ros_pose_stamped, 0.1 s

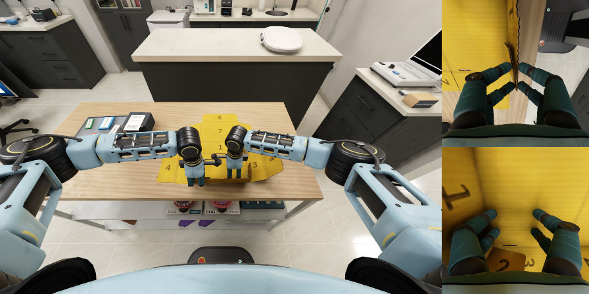R 458 -54 17, 0 0 -100, 100 2 0, 56, tips 18 -37 131, 19 35 131, -19 36 131, -19 -36 131. L 391 89 78, 0 0 -100, -100 -2 0, 9, tips 18 12 129, 19 -13 130, -19 -8 128, -19 11 130. Base. Head 0 52. Camera 124 0 620, 61 0 -79, 0 -100 0
right_pose: {position: {x: 0.4578, y: -0.0537, z: 0.0173}, orientation: {x: -0.702, y: -0.712, z: 0.001, w: 0.002}}
right_gripper: {position: 0.0556}
right_thumb: {thumb_x: 0.0182, thumb_y: -0.0365, thumb_z: 0.1314}
right_index: {index_x: 0.0186, index_y: 0.0352, index_z: 0.1310}
right_middle: {middle_x: -0.0186, middle_y: 0.0358, middle_z: 0.1310}
right_ring: {ring_x: -0.0186, ring_y: -0.0360, ring_z: 0.1314}
left_pose: {position: {x: 0.3909, y: 0.0888, z: 0.0783}, orientation: {x: 0.713, y: -0.701, z: 0.000, w: 0.000}}
left_gripper: {position: 0.0088}
left_thumb: {thumb_x: 0.0184, thumb_y: 0.0117, thumb_z: 0.1292}
left_index: {index_x: 0.0186, index_y: -0.0133, index_z: 0.1297}
left_middle: {middle_x: -0.0186, middle_y: -0.0081, middle_z: 0.1276}
left_ring: {ring_x: -0.0186, ring_y: 0.0112, ring_z: 0.1297}
base: {forward: 0.0000, left: 0.0000, turn_left: 0.000}
head: {pan: -0.002, tilt: 0.909}

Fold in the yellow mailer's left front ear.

right_pose: {position: {x: 0.4570, y: -0.0551, z: 0.0035}, orientation: {x: -0.701, y: -0.713, z: 0.001, w: 0.000}}
right_gripper: {position: 0.0576}
right_thumb: {thumb_x: 0.0177, thumb_y: -0.0356, thumb_z: 0.1318}
right_index: {index_x: 0.0186, index_y: 0.0382, index_z: 0.1319}
right_middle: {middle_x: -0.0186, middle_y: 0.0368, middle_z: 0.1320}
right_ring: {ring_x: -0.0186, ring_y: -0.0377, ring_z: 0.1327}
left_pose: {position: {x: 0.4337, y: 0.1338, z: 0.1049}, orientation: {x: 0.712, y: -0.702, z: -0.002, w: 0.002}}
left_gripper: {position: 0.0095}
left_thumb: {thumb_x: 0.0184, thumb_y: 0.0124, thumb_z: 0.1283}
left_index: {index_x: 0.0186, index_y: -0.0134, index_z: 0.1291}
left_middle: {middle_x: -0.0186, middle_y: -0.0089, middle_z: 0.1275}
left_ring: {ring_x: -0.0186, ring_y: 0.0118, ring_z: 0.1288}
base: {forward: 0.0001, left: -0.0001, turn_left: 0.000}
